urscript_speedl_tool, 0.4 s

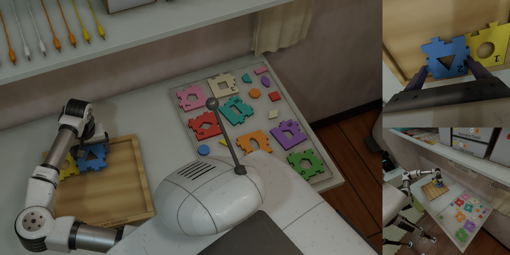R -310 1384 842, 1 100 0, -97 1 -25, 95. Base. Camera 1426, 0 83 56, 100 -1 0

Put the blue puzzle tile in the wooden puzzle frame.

speedl(in_tool([-0.001, 0.001, 0.011, 0.00, 0.00, 0.00]), a=5)
rq_move(36)
set_base([0.000, 0.000, 0.000])
